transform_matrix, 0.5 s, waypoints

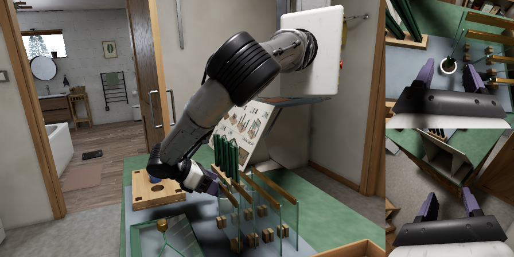R 340 -371 360, 0 77 -64, 100 0 0, 53. L 201 473 107, -59 -57 -58, -69 72 0, 62. Camera -78 1032 450, 50 -83 -26, -86 -50 -9
right matrix: -0.001 1.000 0.003 0.340 0.640 -0.002 0.768 -0.371 0.768 0.003 -0.640 0.360; gripper: 0.053
left matrix: -0.415 -0.694 -0.588 0.201 -0.399 0.720 -0.568 0.473 0.818 -0.001 -0.575 0.107; gripper: 0.062

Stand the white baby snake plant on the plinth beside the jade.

right matrix: 0.000 1.000 0.004 0.340 0.640 -0.003 0.768 -0.371 0.768 0.003 -0.640 0.360
left matrix: -0.415 -0.694 -0.588 0.181 -0.399 0.720 -0.568 0.454 0.817 -0.001 -0.576 0.063
